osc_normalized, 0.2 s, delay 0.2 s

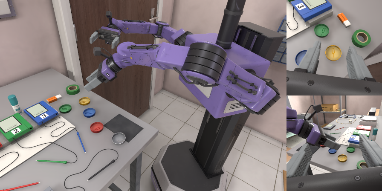R 507 -262 213, 49 87 -7, 87 -48 12, 94. L 595 -95 105, 76 -16 -63, -21 -98 0, 52. Camera 607 590 534, -28 -75 -59, -95 32 5

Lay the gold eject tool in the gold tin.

[0.000, 0.000, 0.000, 0.000, 0.000, 0.000, -1.00, -0.017, 0.011, 0.029, 0.012, -0.002, -0.019, -1.00]
